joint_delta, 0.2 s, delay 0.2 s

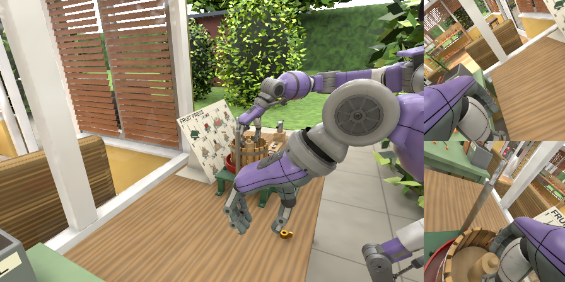R joints 107 48 -78 92 72 -56 16, 612 -162 179, -1 1 -100, 86 50 0, 37, tips 15 19 125, 24 72 125, 7 71 126, -10 43 56. L joints 105 79 -65 98 83 -64 9, 540 397 262, 0 0 -100, -98 18 0, 32, tips 15 -23 124, 21 -70 125, 4 -70 125, -13 -71 122. Torso joints 374. Base. Camera 533 717 529, 23 -90 -37, -97 -24 -4

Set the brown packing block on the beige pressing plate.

R536494526462547456454531t500486500i500516500m500518500r500498509 L500500500500500500500501t500500500i500500500m499500500r500499500 B500500500
